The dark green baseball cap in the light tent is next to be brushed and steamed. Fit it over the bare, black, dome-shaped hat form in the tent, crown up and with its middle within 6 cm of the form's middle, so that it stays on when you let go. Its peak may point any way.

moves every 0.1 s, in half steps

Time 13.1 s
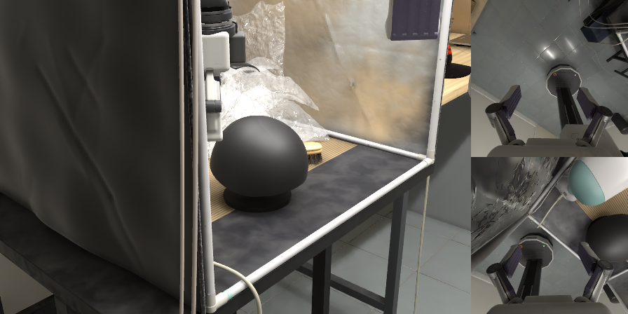C524 R490569434500600500497500600096e561480436 L522518311500600500497500600096e600446313

R503498499 L503498499
R503504499 L503504499
R503516499e496526500 L502518501e491522500
R502534501e496544500 L502536501e491540500
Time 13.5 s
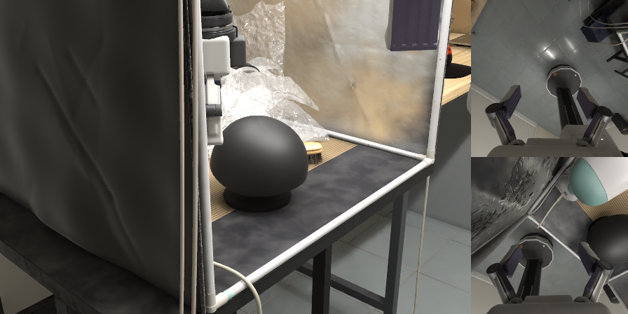C524 R490572434500600500497500600096e561481436 L522521311500600500497500600096e600446313

R502550501e496558500 L502550501e491552500
R502554501e493558501 L503552499e491552500
R503548499e496554500 L504548500e491550500
R504542500e496552500 L504542500e493548501
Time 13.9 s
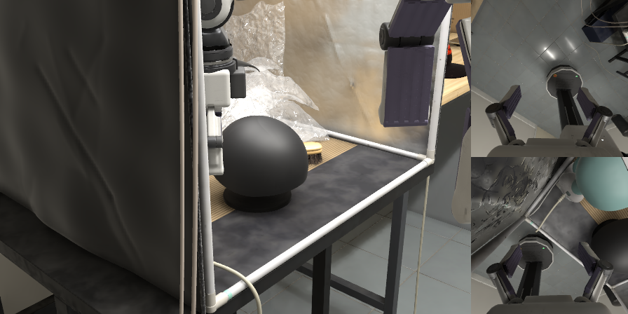C524 R490582434500600500497500600096e561491436 L522531311500600500497500600096e599456313

R504538500e496550500 L504538500e493548501
R503530499e498546499 L503530499e494548499
Re498530499 Le494532499
L502502501
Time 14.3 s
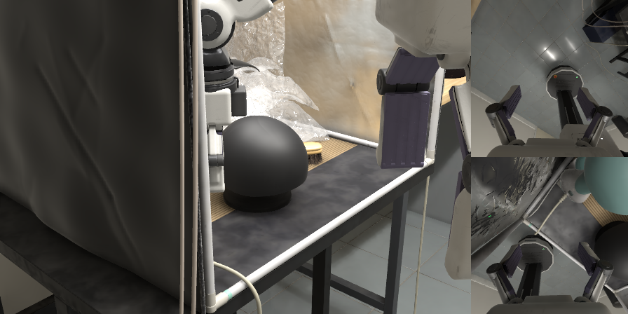C524 R490587434500600500497500600096e561498436 L522536311500600500497500600096e600464313

hold
hold
hold
R503500504501498503500
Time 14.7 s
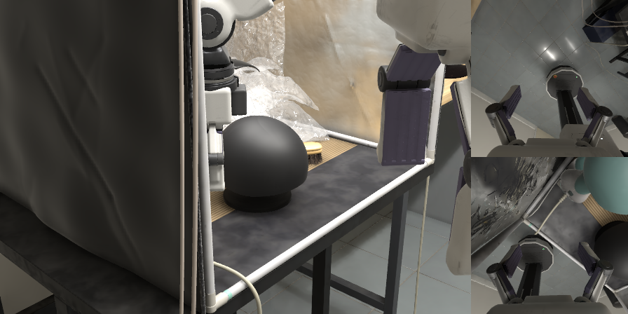C524 R490587434500600500497500600096e561498436 L522536311500600500497500600096e600464313

R507498522504488509500
R511496540510478516500
R515496553512470520500
R514496555516468522500
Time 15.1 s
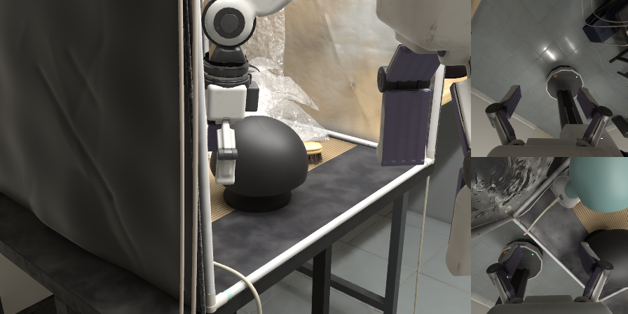C524 R492587442489599505482493598096e565492439 L522536311500600500497500600096e600464313

R515496553519470519500
R515496550521472515500
R510496550524470515500
R507498548525470513500
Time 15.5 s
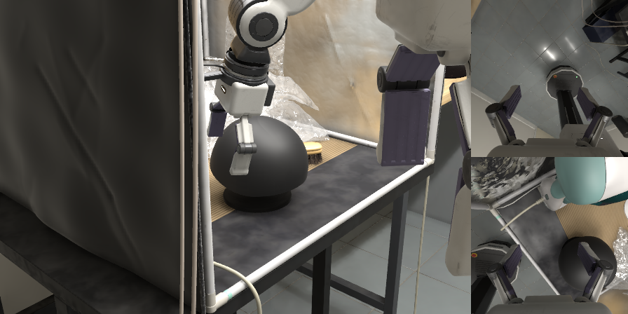C524 R494587452475596515464476590096e570486444 L522536311500600500497500600096e600464313

R503500547526472511500
R498502544527472509500
R492506541529472508500 L503500499
R487510538528472508500
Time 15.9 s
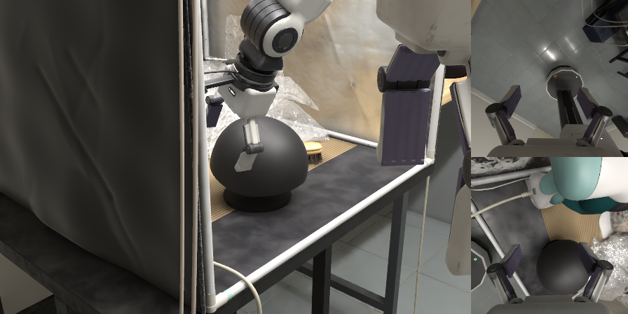C524 R492588461465590526449459575096e571486447 L522536311500600500497500600096e600464313

R482512536528472508500
R478512534527470509500
R473514531527470509500
R468518531525470508500
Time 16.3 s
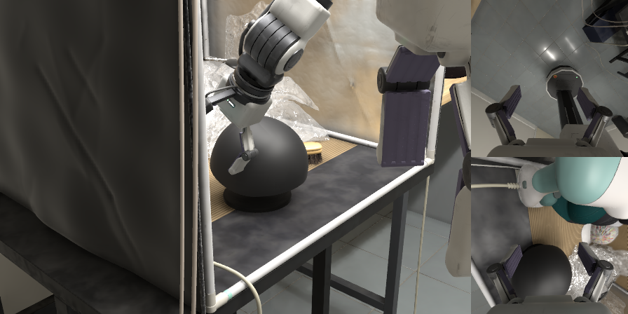C524 R487591467455583533438444555096e569489450 L522536311500600500497500600096e600464313

R463520528525470508500
R461520527525468508500
R458520525524468510500
R454524524523468512500
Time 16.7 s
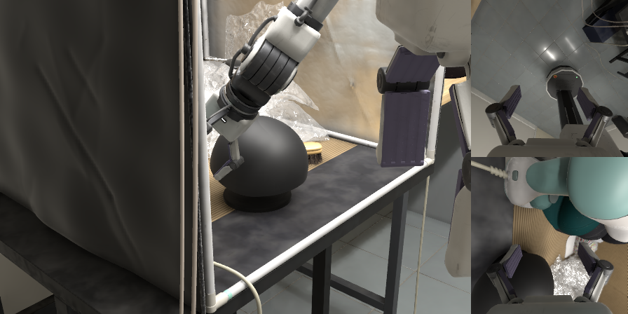C524 R479595473443575534431434530096e565495454 L522536311500600500497500600096e600464313

R451524522523468512500
R451524522521468511500
R451522522522468514500
R452524523522468514500
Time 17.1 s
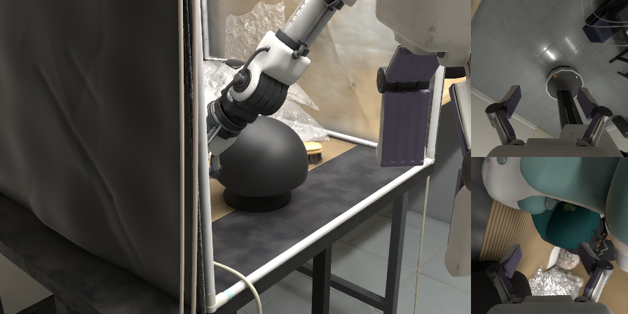C524 R469601477431566530432427505096e560505458 L522536311500600500497500600096e600464313

R452524523522468514500
R453522521520472513500
R470512514512482511500
R488502505505492507500
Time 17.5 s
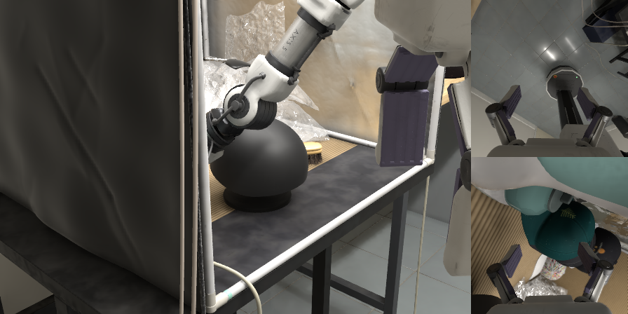C524 R461605480423558525438423486096e557514461 L522536311500600500497500600096e600464313

hold
hold
hold
hold
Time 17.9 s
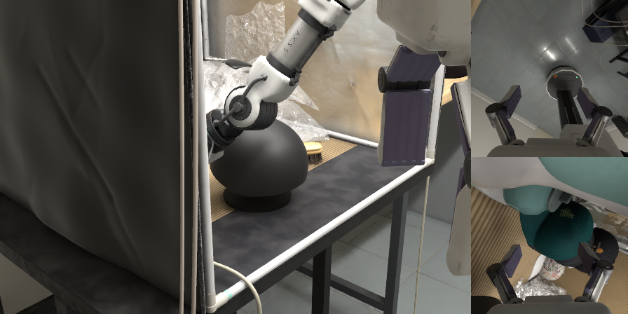C524 R461605480422557525439422485096e557515462 L522536311500600500497500600096e600464313

hold
R503496499
hold
hold
hold
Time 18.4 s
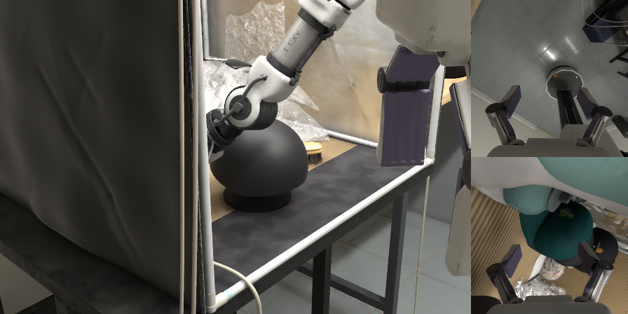C524 R461605480422557525439422485096e557515462 L522536311500600500497500600096e600464313

R483500502498502504500
R465504507497506505500
R455506508496508507500
R455506508495506509500
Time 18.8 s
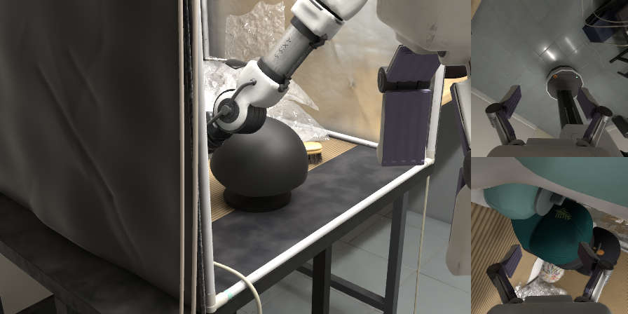C524 R455606481421555526440421488096e555520460 L522536311500600500497500600096e600464313

R457506509494506511500
R460504508495506509500
R475502505
R490498502500502504500
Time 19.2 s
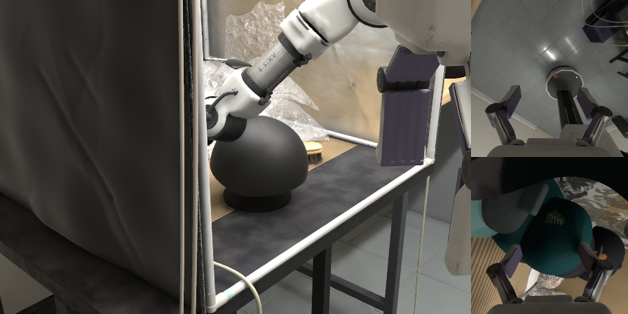C524 R447607483419552528444417493096e552529459 L522536311500600500497500600096e600464313

hold
hold
R504498497500500500500
hold
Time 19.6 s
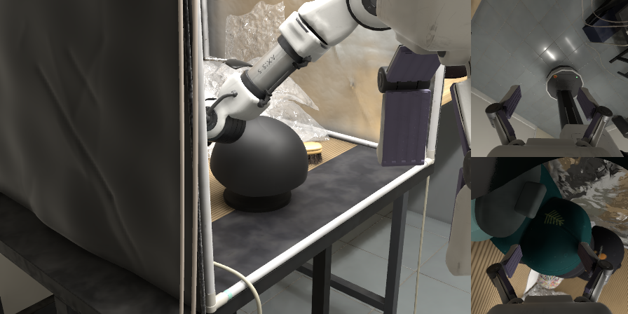C524 R447607483419551528445417493096e552529458 L522536311500600500497500600096e600464313

hold
R504502502500500500460
R504508502500500500460
R504514500500500500460
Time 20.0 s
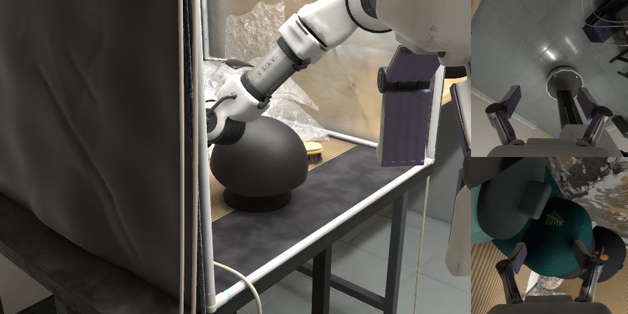C524 R447609483419552528445417493071e552530458 L522536311500600500497500600096e600464313

R503514499500500500460
R503514499500500500490
R503512499500500500490
R504508500500500500490
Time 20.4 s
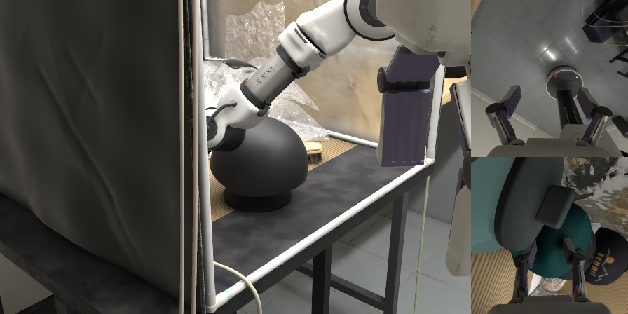C524 R447611483419552528445417493045e551533458 L522536311500600500497500600096e600464313

R504502500500500500490
R504500500500500500490
R503498499500500500490
R503498499500500500490
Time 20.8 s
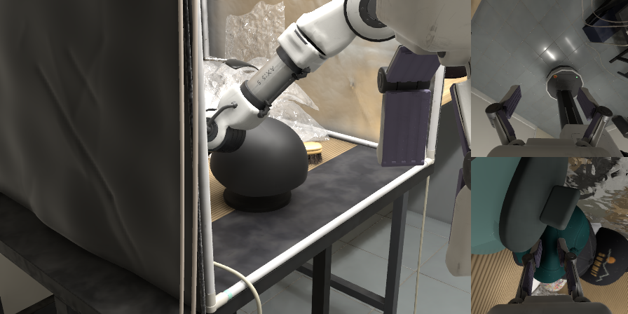C524 R447612483419552528445417493029e551533458 L522536311500600500497500600096e600464313

R503498499500500500490
R503498499500500500490
R503498499500500500490
R504498500500500500490
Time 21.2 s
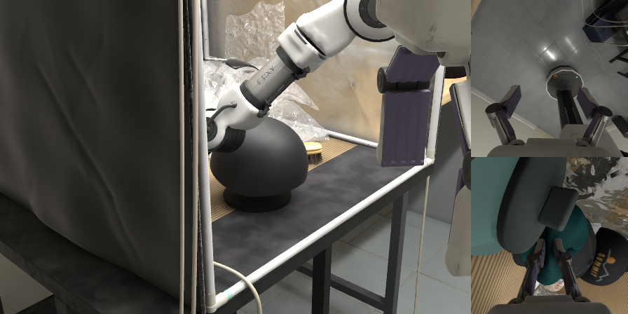C524 R447612483419552528445417494010e551533458 L522536311500600500497500600096e600464313

R504498500500500500492
R504498500502500501495
R503498499502500501495
hold
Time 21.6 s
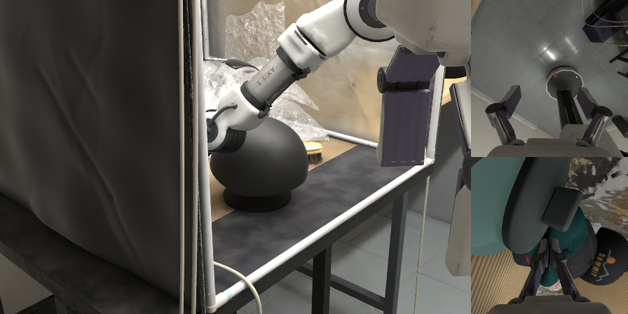C524 R447612483419551528445417493003e551533458 L522536311500600500497500600096e600464313

hold
R509484505498500499500
R518462514496502500500
R527440523494506499500
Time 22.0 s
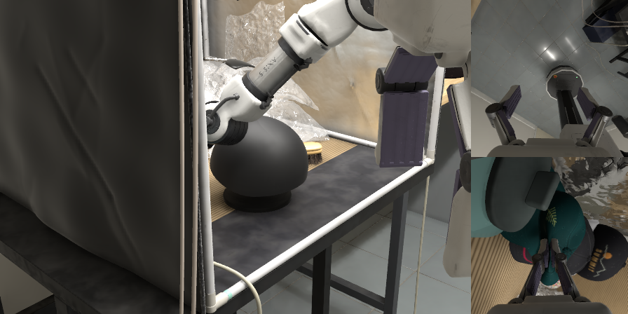C524 R449608485419552528445417495003e552529459 L522536311500600500497500600096e600464313

R531432527494508499500
R533424533489512499500
R533416540484516501500
R538410544479522501500
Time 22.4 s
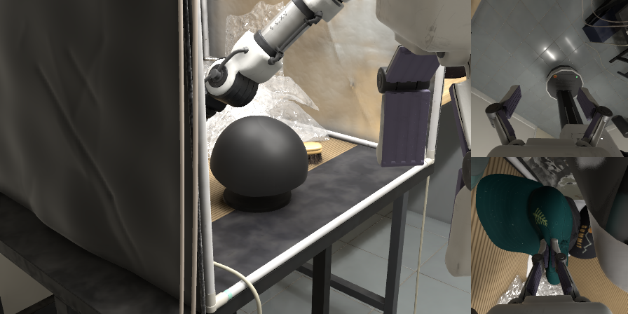C524 R454593492422555530445417507003e558515465 L522536311500600500497500600096e600464313

R545408544476526499500
R557414538473528500500
R569426531472528501500
R583440523472530501500
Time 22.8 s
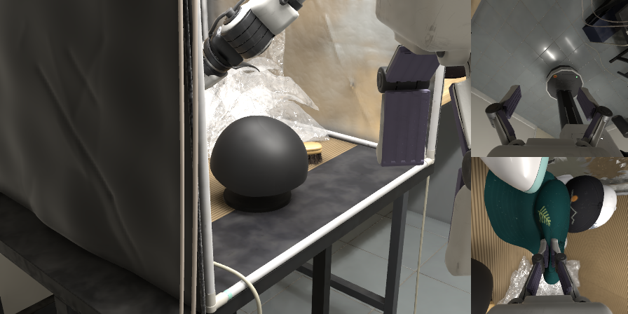C524 R466577500427560534449420532003e568500473 L522536311500600500497500600096e600464313

R591452516473530500500
R596462507475530501500
R596468502475532501500
R592472500474532502500
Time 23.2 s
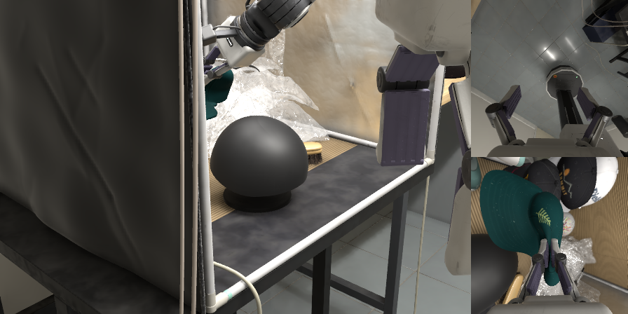C524 R484569501434565537459428555003e582487480 L522536311500600500497500600096e600464313

R586478499475532501500
R579482496475532501500
R574486491477532501500
R567488487477534501500
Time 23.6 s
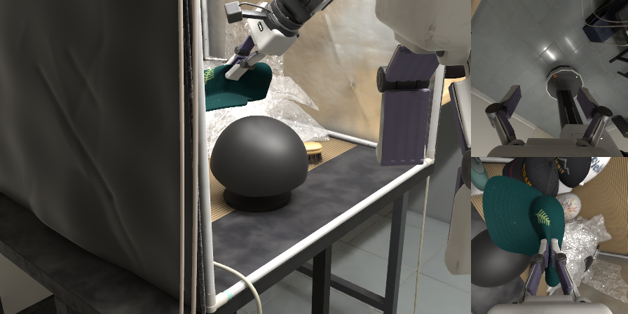C524 R499566500441571539474438574003e594481486 L522536311500600500497500600096e600464313

R561492486477534501500
R555496486477534501500
R553498485479534502500
R553498485479534502500
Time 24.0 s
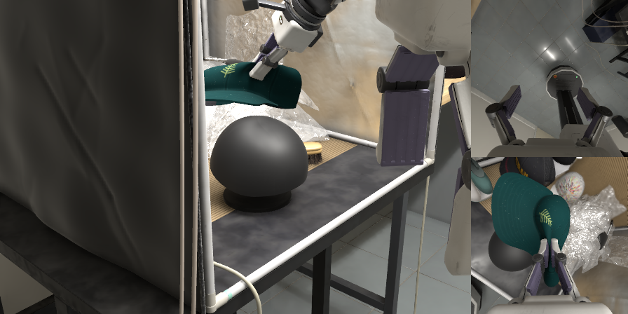C524 R510566498448576540494450586003e600478488 L522536311500600500497500600096e600464313

R551498484479534502500
R539498486484528501500
R521498490
R507498495
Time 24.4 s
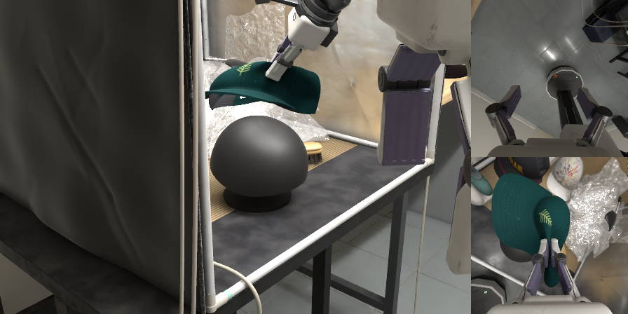C524 R516566496454579540507458590003e603476487 L522536311500600500497500600096e600464313

hold
hold
hold
hold
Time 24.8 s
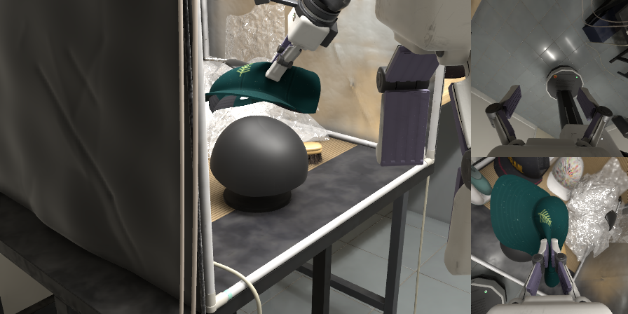C524 R516566496454579540507458590003e603476487 L522536311500600500497500600096e600464313

hold
R504496497
hold
hold
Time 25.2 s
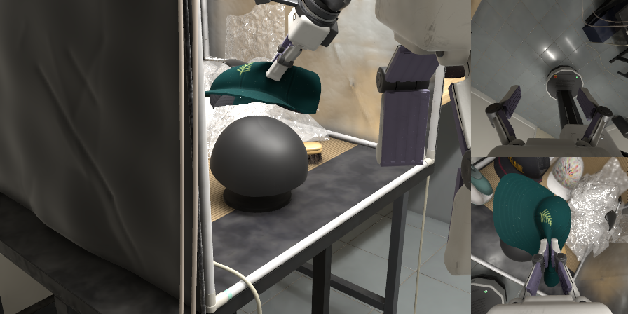C524 R516566496454579540507458590003e603476487 L522536311500600500497500600096e600464313

hold
R505518496
R505538491
R504550488
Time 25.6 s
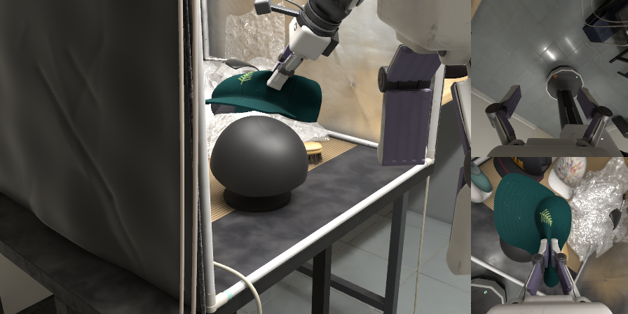C524 R516571495454579540507458590003e601477487 L522536311500600500497500600096e600464313

R504546488
R507542486
R507534486
R506528483499500502500
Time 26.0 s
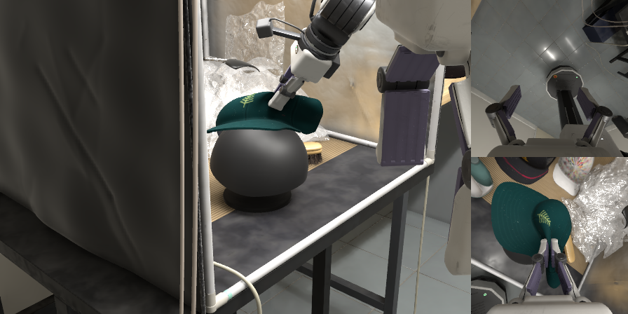C524 R517579493454579541507458590003e596480486 L522536311500600500497500600096e600464313

R506524485
R506514489
R503506495
hold
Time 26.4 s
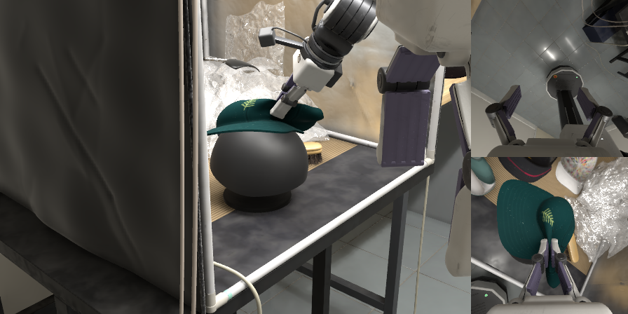C524 R517582491454579540508458590003e593480485 L522536311500600500497500600096e600464313

hold
hold
R502498501500500500540
R502498501500500500540
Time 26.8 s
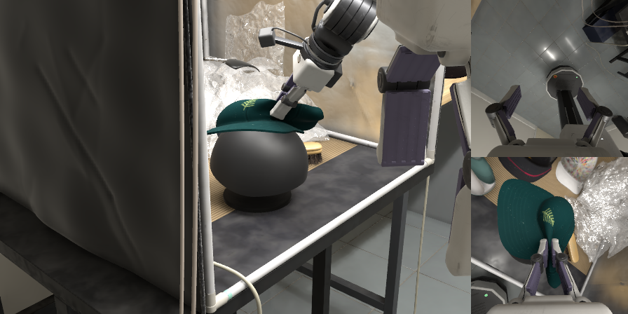C524 R517582491454579540507458590013e593480485 L522536311500600500497500600096e600464313

R502500501500500500540
R501500498500500500529
hold
hold
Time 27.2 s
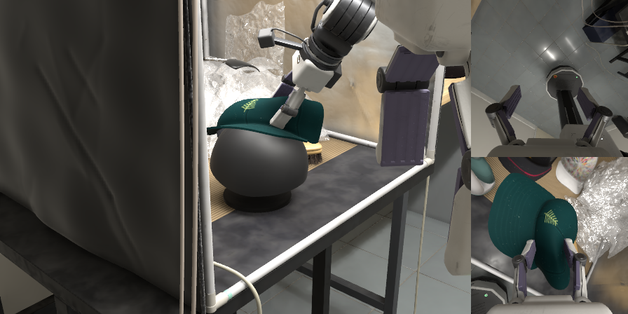C524 R517582491454579540507458591052e593481485 L522536311500600500497500600096e600464313

hold
hold
R508482493
R516466486
R524452481
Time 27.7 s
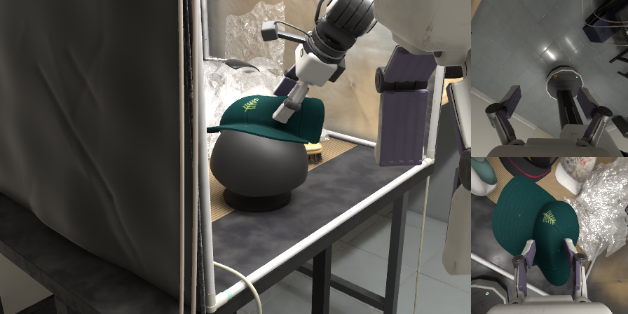C524 R519578490454579540507458591052e595478484 L522536311500600500497500600096e600464313

R527446478
R529438474
R533432472
R533428470
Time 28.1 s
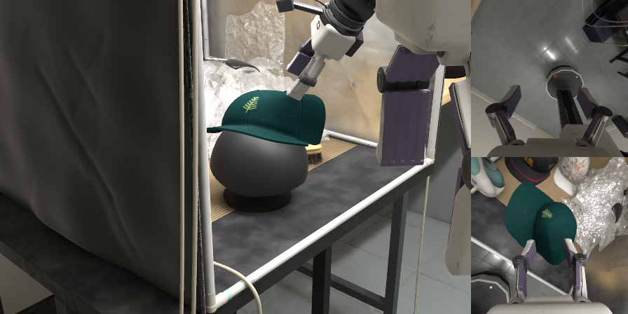C524 R525566485454579540508458590052e605471481 L522536311500600500497500600096e600464313

R533430472
R522454480
R511480492
hold
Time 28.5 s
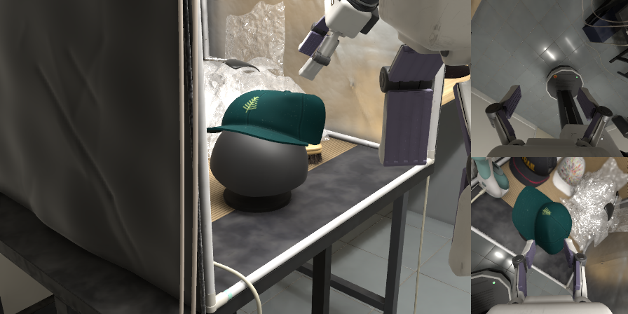C524 R528558482454579540507458590052e612465476 L523536311500600500497500600096e599464313

R500500500
hold
hold
hold
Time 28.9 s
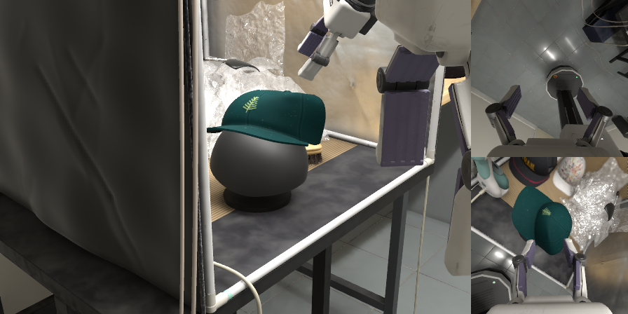C524 R528558482454579540507458590052e612465476 L522536311500600500497500600096e600464313

R503498499
hold
hold
hold
hold
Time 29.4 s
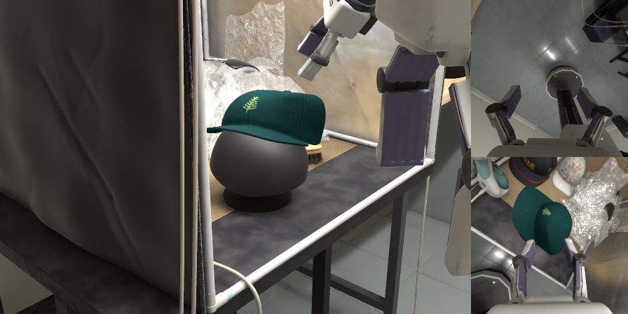C524 R528558482454579540507458591052e612465476 L522536311500600500497500600096e600464313

hold
hold
hold
hold
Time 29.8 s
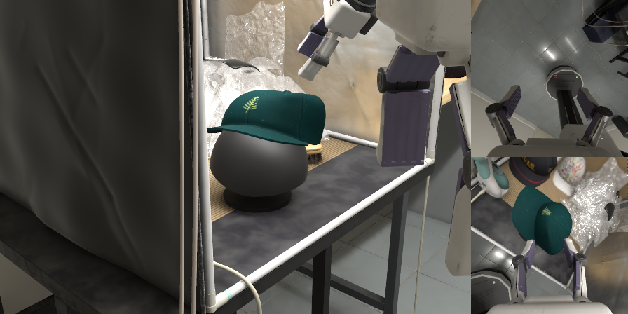C524 R528558482454579540507458591052e612465476 L522536311500600500497500600096e600464313

done
